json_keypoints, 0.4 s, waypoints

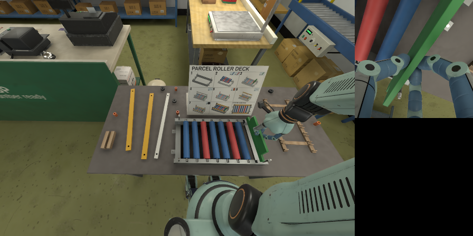R 257 -170 138, 0 0 -100, 0 -100 0, 9, tips 0 -14 147, 9 7 145, -8 7 145. Base. Head 1 60. Camera 40 211 645, 50 1 -87, 2 -100 0
{"arm": {"points": [257.3, -169.7, 258.1, 257.3, -155.3, 138.1, 257.3, -184.1, 138.1], "thumb": [0.0, -14.3, 147.3], "index": [9.0, 7.5, 145.2], "middle": [-8.3, 7.5, 145.0]}, "base": [0.0, 0.0, 0.000], "head": [0.018, 1.050]}

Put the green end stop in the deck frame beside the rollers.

{"arm": {"points": [255.8, -180.7, 235.4, 257.7, -160.1, 116.7, 257.7, -180.0, 115.0], "thumb": [0.0, -7.3, 144.2], "index": [5.8, 3.3, 143.1], "middle": [-5.3, 3.4, 142.7]}, "base": [0.0, -0.1, 0.000], "head": [0.015, 1.049]}
